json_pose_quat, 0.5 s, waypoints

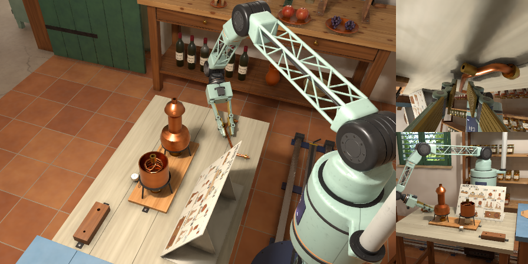R 513 -404 28, -47 73 -49, -86 -51 5, 27. Camera 281 789 1195, 22 -68 -70, -94 -33 3
{"arm": {"position": [0.513, -0.404, 0.028], "rotation": [0.230, -0.746, 0.436, 0.447], "gripper": 0.027}}

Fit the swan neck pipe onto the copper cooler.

{"arm": {"position": [0.513, -0.404, 0.031], "gripper": 0.000}}
